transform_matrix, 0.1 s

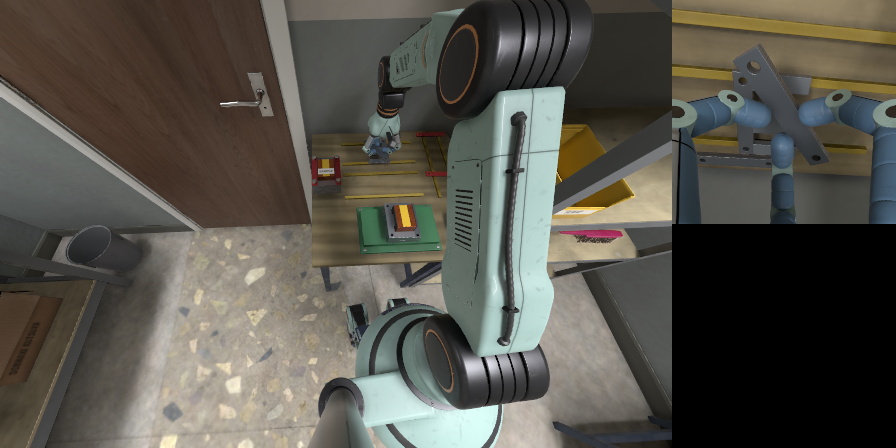R 556 -11 909, 0 0 -100, 49 87 0, 22, tips 0 -19 131, 18 10 133, -15 7 131. Base. Camera 33 202 1492, 42 -6 -91, -13 -99 0
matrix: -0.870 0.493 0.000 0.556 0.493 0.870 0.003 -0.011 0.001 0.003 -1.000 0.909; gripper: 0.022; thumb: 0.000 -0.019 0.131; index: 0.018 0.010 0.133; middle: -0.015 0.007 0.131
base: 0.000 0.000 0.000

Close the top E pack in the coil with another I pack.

matrix: -0.777 0.630 0.001 0.548 0.630 0.777 0.003 -0.028 0.001 0.003 -1.000 0.900; gripper: 0.007; thumb: 0.000 -0.018 0.131; index: 0.013 0.008 0.130; middle: -0.013 0.008 0.130
